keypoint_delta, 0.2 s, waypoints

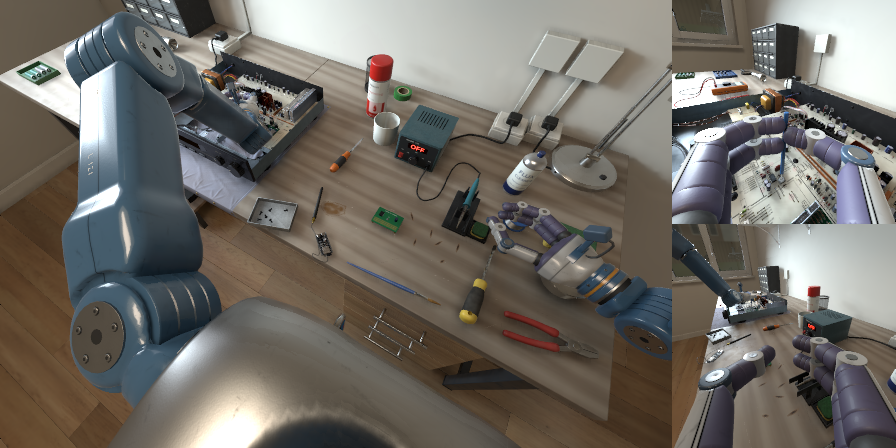R 298 428 268, -56 17 81, 83 0 56, 19, tips 0 -18 145, 12 17 147, -12 18 147. L -306 499 741, -43 16 89, 90 1 43, 0, tips 0 8 131, 12 -7 131, -12 -7 131. Camera 607, -1 86 52, 100 1 0

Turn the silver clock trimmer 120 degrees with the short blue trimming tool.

R500501501496499497504499502t500499500i500501499m500501500 L497502500509501502509501503t500476478i500519486m500520486
